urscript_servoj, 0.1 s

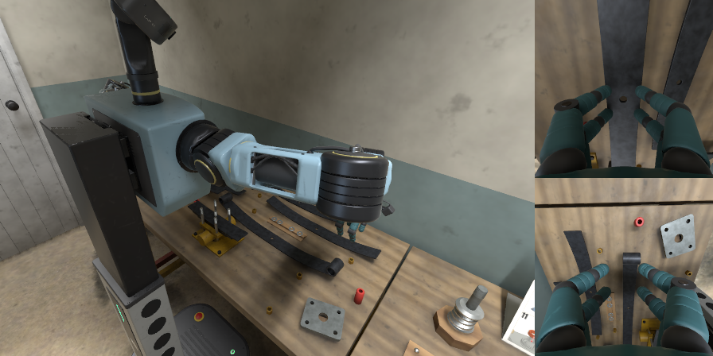R joints 17 103 -33 117 -86 70 21, 362 -430 209, 0 0 -100, -100 0 0, 38, tips 19 -27 131, 19 27 131, -19 27 131, -19 -27 131. L joints 83 74 -118 118 -110 61 50, 360 312 77, 1 0 -100, 100 0 1, 30, tips 19 22 131, 19 -24 131, -19 -24 131, -19 23 131. Torso joints 791. Base. Camera -244 -630 740, 65 56 -52, 66 -75 2
servoj([0.2903, 1.7916, -0.5727, 2.0426, -1.5049, 1.2285, 0.3703]) # right
rq_move(169) # right
set_thumb([0.019, -0.027, 0.131]) # right
set_index([0.019, 0.027, 0.131]) # right
set_middle([-0.019, 0.027, 0.131]) # right
set_ring([-0.019, -0.027, 0.131]) # right
servoj([1.4510, 1.2961, -2.0597, 2.0609, -1.9218, 1.0577, 0.8683]) # left
rq_move(186) # left
set_thumb([0.019, 0.022, 0.131]) # left
set_index([0.019, -0.024, 0.131]) # left
set_middle([-0.019, -0.024, 0.131]) # left
set_ring([-0.019, 0.023, 0.131]) # left
set_torso([0.791])
set_base([0.000, 0.000, 0.0000])

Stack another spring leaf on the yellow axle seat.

servoj([0.2891, 1.7900, -0.5735, 2.0409, -1.5065, 1.2272, 0.3694]) # right
servoj([1.5406, 1.3125, -1.9756, 2.2331, -1.8578, 1.2341, 0.9721]) # left
rq_move(220) # left
set_thumb([0.019, -0.006, 0.117]) # left
set_index([0.019, 0.018, 0.107]) # left
set_middle([-0.019, 0.017, 0.108]) # left
set_ring([-0.019, -0.019, 0.107]) # left
set_base([0.000, 0.000, -0.0001])
